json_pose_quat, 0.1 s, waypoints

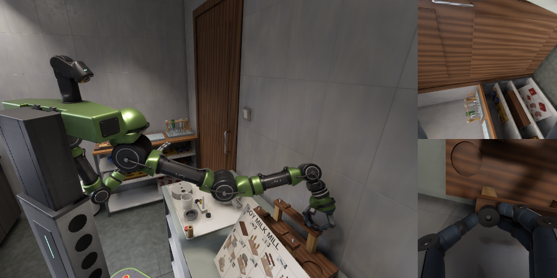R 379 -892 174, 0 1 -100, 35 94 1, 25, tips 0 -21 143, 12 22 146, -12 20 146. L 598 58 191, 90 -28 -33, -30 14 -94, 126, tips 0 103 127, 12 -102 129, -12 -102 129. Base. Camera -381 -787 805, 83 43 -36, 46 -89 -1
{"right": {"position": [0.379, -0.892, 0.174], "rotation": [0.000, -0.177, -0.984, -0.003], "gripper": 0.025, "thumb": [0.000, -0.021, 0.143], "index": [0.012, 0.022, 0.146], "middle": [-0.012, 0.020, 0.146]}, "left": {"position": [0.598, 0.058, 0.191], "rotation": [0.352, -0.469, 0.667, -0.460], "gripper": 0.126, "thumb": [0.000, 0.103, 0.127], "index": [0.012, -0.102, 0.129], "middle": [-0.012, -0.102, 0.129]}, "base": [0.000, 0.000, 0.000]}

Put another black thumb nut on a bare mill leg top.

{"right": {"rotation": [-0.001, 0.047, -0.999, 0.000], "thumb": [0.000, -0.021, 0.144], "index": [0.012, 0.020, 0.146], "middle": [-0.012, 0.018, 0.146]}, "left": {"position": [0.598, 0.057, 0.191], "rotation": [0.352, -0.469, 0.666, -0.461]}, "base": [0.000, 0.001, 0.000]}
